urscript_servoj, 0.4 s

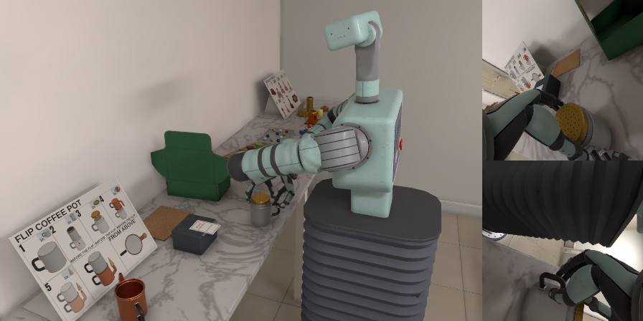R joints 36 60 -68 117 110 -37 -110, 317 -86 60, 46 52 -72, -75 66 0, 21, tips 13 23 104, 18 56 105, 3 56 105. L joints 76 9 -87 98 104 -145 -161, 366 -40 103, -1 0 -100, -78 -62 0, 80, tips 13 7 104, 18 -86 105, 3 -85 105. Torso joints 293. Base. Camera -120 1182 832, 38 -83 -40, -91 -40 -3
servoj([0.6293, 1.0424, -1.1890, 2.0386, 1.9207, -0.6481, -1.9285]) # right
rq_move(189) # right
set_thumb([0.013, 0.023, 0.104]) # right
set_index([0.018, 0.056, 0.105]) # right
set_middle([0.003, 0.056, 0.105]) # right
servoj([1.3200, 0.1561, -1.5120, 1.7079, 1.8136, -2.5381, -2.8034]) # left
rq_move(2) # left
set_thumb([0.013, 0.007, 0.104]) # left
set_index([0.018, -0.086, 0.105]) # left
set_middle([0.003, -0.085, 0.105]) # left
set_torso([0.293])
set_base([0.000, 0.000, 0.0000])

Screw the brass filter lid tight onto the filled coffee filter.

rq_move(190) # right
set_index([0.017, 0.056, 0.105]) # right
servoj([1.5555, 0.0683, -1.6120, 1.4597, 2.2605, -2.4066, -2.3863]) # left
rq_move(13) # left
set_thumb([0.013, 0.006, 0.104]) # left
set_index([0.018, -0.085, 0.105]) # left
set_middle([0.004, -0.084, 0.105]) # left
